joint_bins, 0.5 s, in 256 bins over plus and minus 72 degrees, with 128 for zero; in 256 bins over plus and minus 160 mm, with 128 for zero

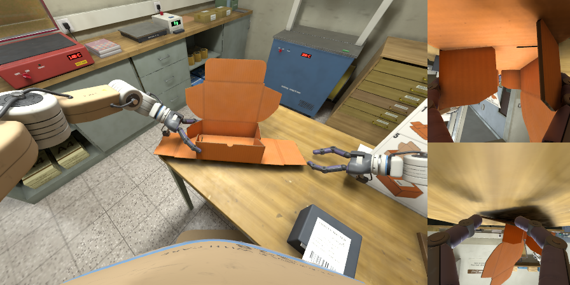R joints 79 88 -112 105 -11 23 -30, 393 -377 890, 52 62 -59, -77 64 0, 46, tips 0 -32 146, 0 31 146. L joints 83 19 -104 55 -36 54 -31, 467 42 924, -20 -84 -51, 97 -9 -23, 126, tips 0 83 139, 0 -81 141. Torso joints 497. Base. Head 0 52. Camera 97 -2 1360, 62 0 -79, 0 -100 0

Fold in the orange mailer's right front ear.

124 118 128 129 134 118 132 93 128 128 128 128 128 128 130 119 121 112 126 143 132 255 128 128 128 128 128 128 128 128 128 128 128 128
